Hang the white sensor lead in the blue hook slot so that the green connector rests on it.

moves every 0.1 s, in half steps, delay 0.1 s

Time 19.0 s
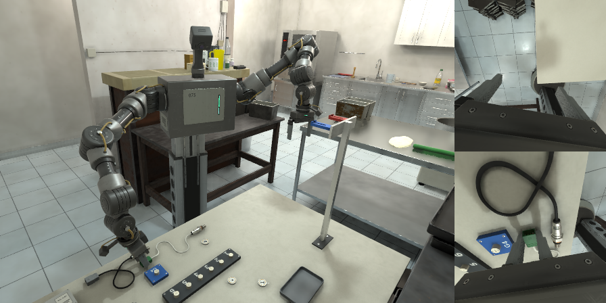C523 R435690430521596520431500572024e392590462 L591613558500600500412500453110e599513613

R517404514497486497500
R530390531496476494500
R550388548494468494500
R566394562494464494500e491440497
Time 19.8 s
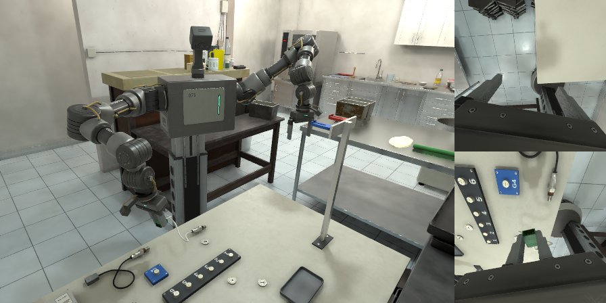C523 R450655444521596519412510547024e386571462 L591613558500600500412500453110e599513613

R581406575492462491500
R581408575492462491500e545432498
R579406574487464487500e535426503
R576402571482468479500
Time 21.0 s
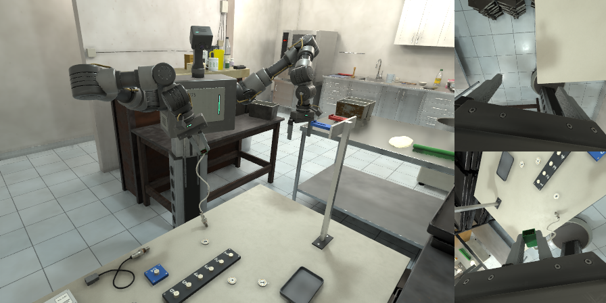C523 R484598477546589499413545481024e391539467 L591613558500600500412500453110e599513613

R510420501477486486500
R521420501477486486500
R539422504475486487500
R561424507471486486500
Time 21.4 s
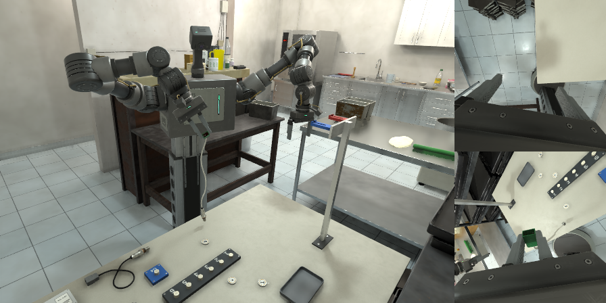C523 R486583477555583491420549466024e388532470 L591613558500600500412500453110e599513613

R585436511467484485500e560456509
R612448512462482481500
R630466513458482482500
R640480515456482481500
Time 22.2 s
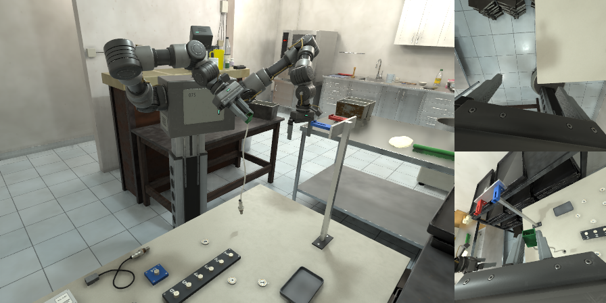C523 R526567482574560469440536429024e422522473 L591613558500600500412500453110e599513613

R640492517450490486500
R632492514451492488500
R616494513457496490500e603512544
R596494510465498493500e585510543
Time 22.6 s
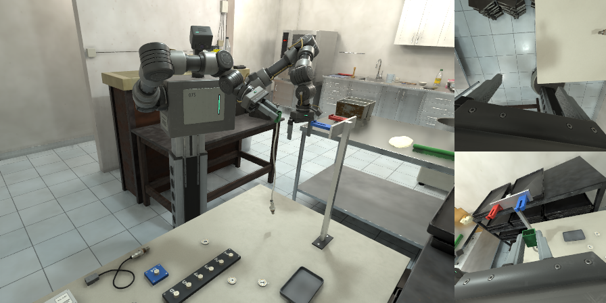C523 R552566485580543458447516416024e447524480 L591613558500600500412500453110e599513613

R569494508473498493500e560508535
R547496505480498496500
R527498502
R511500499496500499500
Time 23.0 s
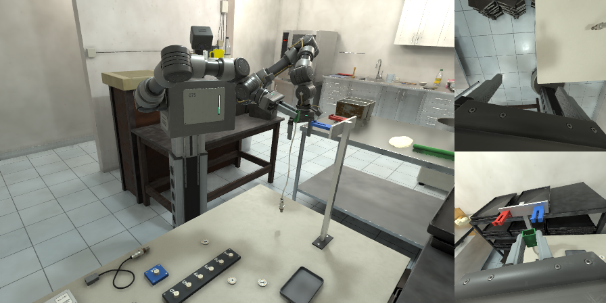C523 R568565487582531452449502414024e459526487 L591613558500600500412500453110e599513613

hold
hold
hold
hold
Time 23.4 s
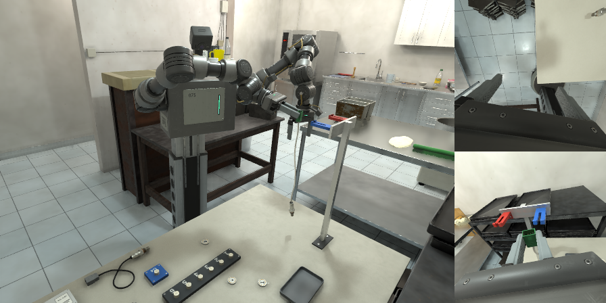C523 R569565487582529452449500414024e461526487 L591613558500600500412500453110e599513613

hold
hold
hold
hold
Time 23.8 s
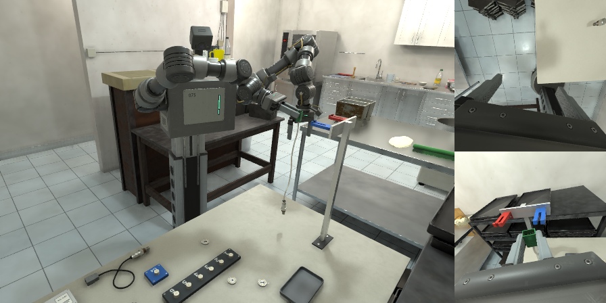C523 R569565487582530452449500414024e461526487 L591613558500600500412500453110e599513613

hold
hold
hold
hold
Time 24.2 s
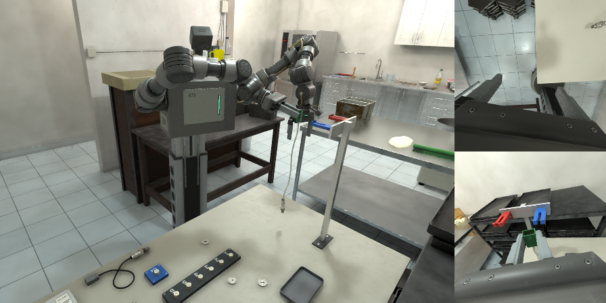C523 R569565487582530452449500414024e461526487 L591613558500600500412500453110e599513613

hold
hold
hold
hold
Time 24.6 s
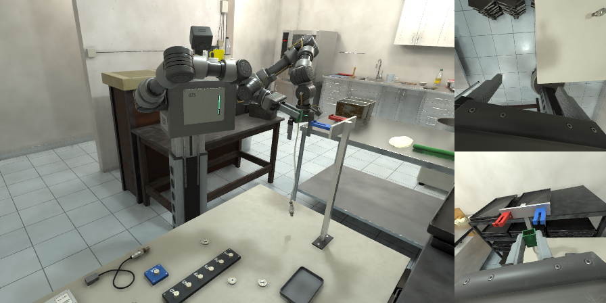C523 R569565487582530452449500414024e461526487 L591613558500600500412500453110e599513613

hold
hold
hold
hold
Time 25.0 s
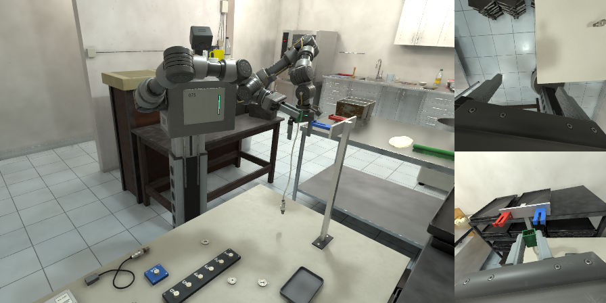C523 R569565487582530452449500414024e461526487 L591613558500600500412500453110e599513613

hold
hold
hold
hold
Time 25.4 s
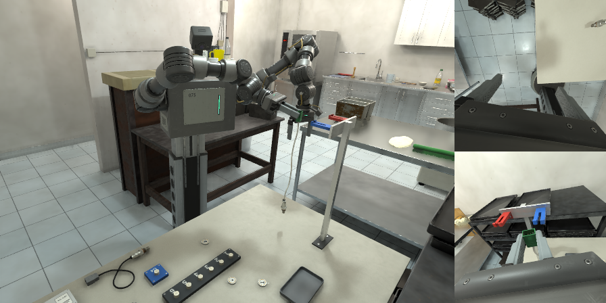C523 R569565487582530452449500414024e461526487 L591613558500600500412500453110e599513613

hold
hold
hold
hold
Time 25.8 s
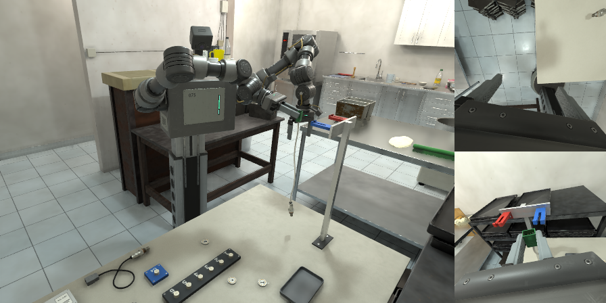C523 R569565487582530452449500414024e461526487 L591613558500600500412500453110e599513613

hold
hold
hold
hold
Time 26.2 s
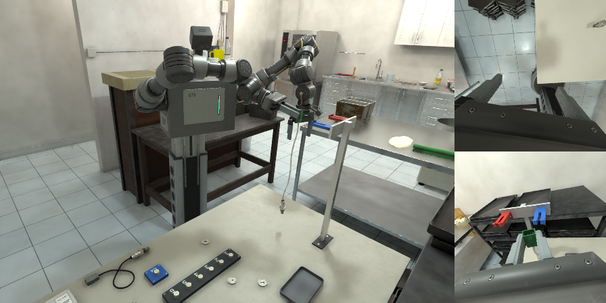C523 R569565487582530452449500414024e461526487 L591613558500600500412500453110e599513613

hold
hold
hold
hold
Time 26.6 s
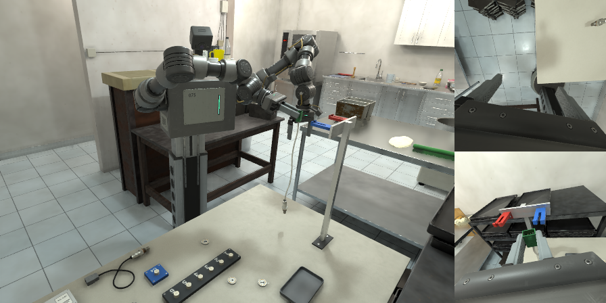C523 R569565487582530452449500414024e461526487 L591613558500600500412500453110e599513613

hold
hold
hold
hold
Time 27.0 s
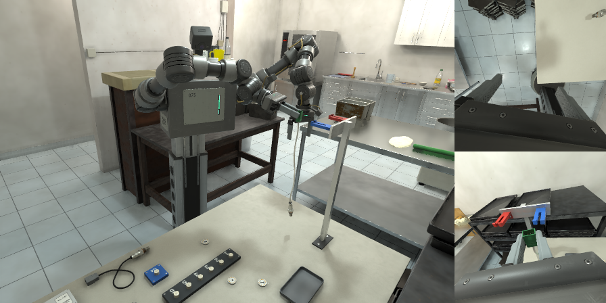C523 R569565487582530452449500414024e461526487 L591613558500600500412500453110e599513613

hold
hold
hold
hold
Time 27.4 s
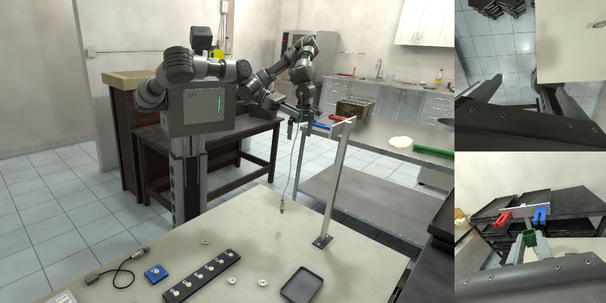C523 R569565487582530452449500414024e461526487 L591613558500600500412500453110e599513613

hold
hold
hold
hold
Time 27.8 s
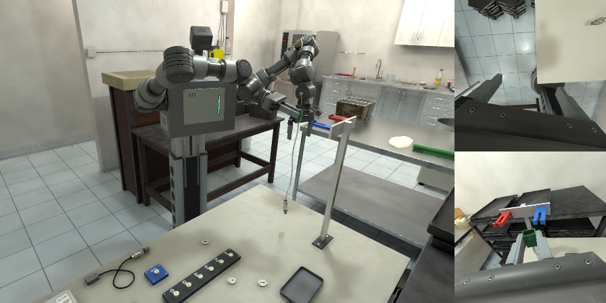C523 R569565487582530452449500414024e461526487 L591613558500600500412500453110e599513613

hold
R501494496
R503490491
R508484484
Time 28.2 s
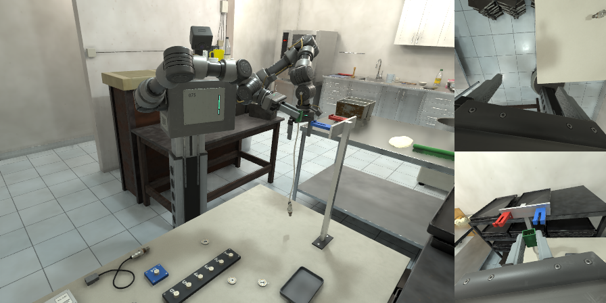C523 R569565487582530452449500414024e461526487 L591613558500600500412500453110e599513613

R512478477
R516474471
R517472468498500499500
R519478468
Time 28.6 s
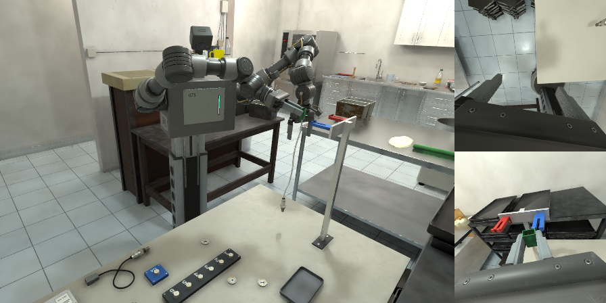C523 R571561483582530451449500414024e460526487 L591613558500600500412500453110e599513613

R521482469
R524490472
R526496473
R526500473
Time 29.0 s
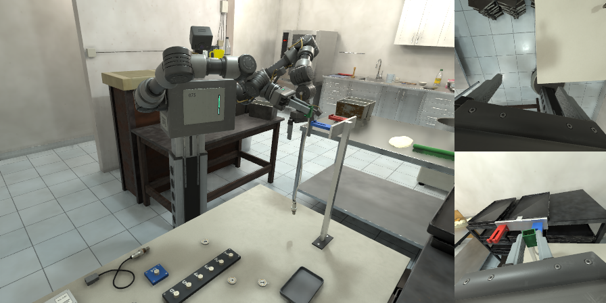C523 R575558477582529451449500414024e461527487 L591613558500600500412500453110e599513613

R526500473
R525500475
R525502476
R516508482
